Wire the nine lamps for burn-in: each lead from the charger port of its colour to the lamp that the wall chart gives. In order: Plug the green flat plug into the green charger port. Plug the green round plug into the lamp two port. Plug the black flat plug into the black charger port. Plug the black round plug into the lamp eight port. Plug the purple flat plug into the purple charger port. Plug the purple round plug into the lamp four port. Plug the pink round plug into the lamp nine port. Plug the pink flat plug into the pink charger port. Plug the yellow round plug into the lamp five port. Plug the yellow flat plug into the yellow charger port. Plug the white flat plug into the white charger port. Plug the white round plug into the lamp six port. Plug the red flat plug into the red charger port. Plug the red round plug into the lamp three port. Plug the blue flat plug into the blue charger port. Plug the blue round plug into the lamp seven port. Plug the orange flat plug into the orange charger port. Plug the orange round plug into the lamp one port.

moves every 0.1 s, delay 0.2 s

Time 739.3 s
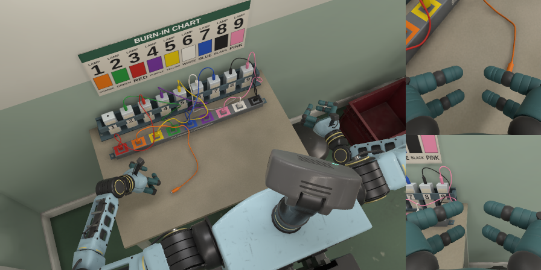C566 R589788408463509592593500538022t519481609i519520609m481519609r481481609e655723344 L447814347538583541580493440023t519519609i519480609m481481610r481519609e424744252

L534508488484520525500
L530510492487517524500
L526511495490514521500
L519512497493509516500
L513511498496506510500
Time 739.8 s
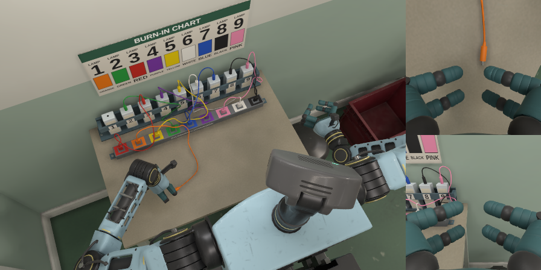C566 R589788408463509592593500538022t519481609i519520609m481519609r481481609e655723344 L460818340515599508559497419023t519519609i519480609m481481610r481519609e427754264

L507508498
hold
hold
hold
L504504502500499500500t500499500i500501500m500501499
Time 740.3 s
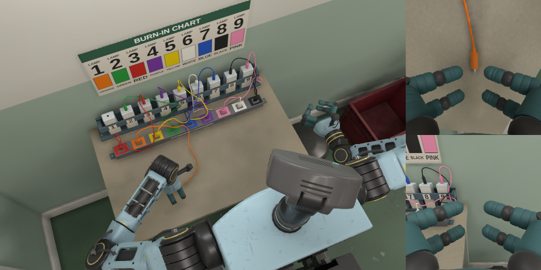C566 R589788408462509592593500538022t519481609i519520609m481519609r481481609e655723344 L465822339500600500552500414023t519519609i519480609m481481610r481519609e431760270

L508508504t500497498i500504498m500505497r500495497
L513515506500497500500t500497500i500503500m500503499r500497500
L515520507500497500500t500496498i500505497m500506497r500494497
L514524507500497500500t500501501i500499501m500499501r500501501
L512524506500498500500t500500501i500500501m500499501r500501501
